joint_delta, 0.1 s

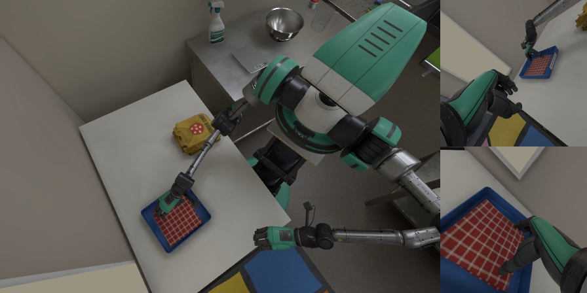R joints 37 18 -25 70 12 -64 26, 629 -224 875, 0 -1 -100, 99 -13 0, 96, tips 15 -12 123, 21 104 125, 4 106 125, -13 107 122, -28 102 103. L joints 130 62 -147 123 51 -7 36, 469 140 1042, 31 -19 -93, -57 75 -34, 27, tips 15 -25 124, 21 -68 126, 4 -68 125, -13 -69 122, -28 -70 109. Torso joints 345. Base. Camera 639 19 1916, -35 -26 -90, -68 74 5

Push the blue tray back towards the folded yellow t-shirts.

R512490490516491473500500t500500500i500502500m500500500r500499500l500502499 L500500500500500500500499t500500500m500499500r500500500l500500500 B500500500
